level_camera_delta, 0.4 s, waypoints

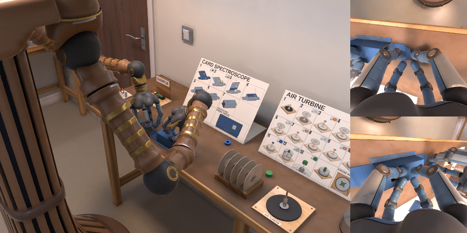R -17 902 1274, -41 82 40, 6 -42 91, 20, tips 0 -19 177, 21 0 179, 0 20 179, -21 1 179. L -125 934 1379, 21 96 -21, -98 20 -4, 22, tips 0 21 179, 20 0 179, 0 -21 179, -21 0 179. Base. Camera 978, 0 54 84, 100 1 0

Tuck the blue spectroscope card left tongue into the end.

R499516500499500501521t500479509i500500501m500500500r467489510 L505514496510500509501t500501500i500500500m500500501r500500500 B500500500
